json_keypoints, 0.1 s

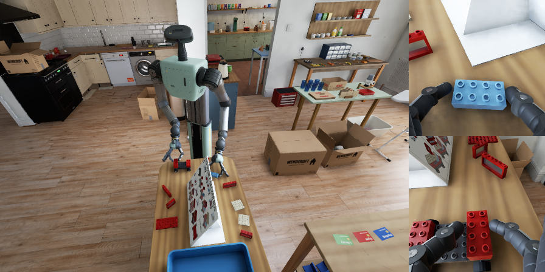R 382 83 890, 70 44 -57, 55 -84 3, 31, tips 0 -25 144, 23 89 140, 0 23 146, -23 89 140. L 318 379 820, 81 17 -55, 18 -98 -4, 67, tips 0 45 145, 23 -99 133, 0 -40 147, -23 -98 133. Base. Camera 1146 782 1883, -69 -40 -61, -48 88 -3
{"right": {"points": [298.0, 30.9, 957.7, 368.0, 104.5, 888.9, 396.0, 61.8, 890.5], "thumb": [0.0, -25.3, 144.3], "index": [23.0, 89.2, 139.9], "middle": [0.0, 23.5, 146.3], "ring": [-23.0, 89.2, 139.9]}, "left": {"points": [220.2, 358.4, 886.3, 325.8, 336.5, 818.1, 309.8, 422.1, 821.5], "thumb": [0.0, 45.3, 144.6], "index": [23.0, -98.7, 132.6], "middle": [0.0, -39.6, 146.7], "ring": [-23.0, -98.4, 132.9]}, "base": [0.0, 0.0, 0.000]}

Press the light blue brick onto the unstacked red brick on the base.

{"right": {"points": [312.5, 8.3, 980.1, 377.9, 89.2, 911.1, 415.2, 31.9, 913.3], "thumb": [0.0, -33.3, 144.3], "index": [23.0, 97.8, 133.3], "middle": [0.0, 31.0, 146.3], "ring": [-23.0, 97.9, 133.3]}, "left": {"points": [219.5, 358.2, 885.9, 323.2, 346.0, 818.0, 310.8, 412.1, 820.6], "thumb": [0.0, 40.2, 144.6], "index": [23.0, -103.2, 128.3], "middle": [0.0, -34.6, 146.7], "ring": [-23.0, -102.5, 128.9]}, "base": [0.1, 0.0, 0.000]}
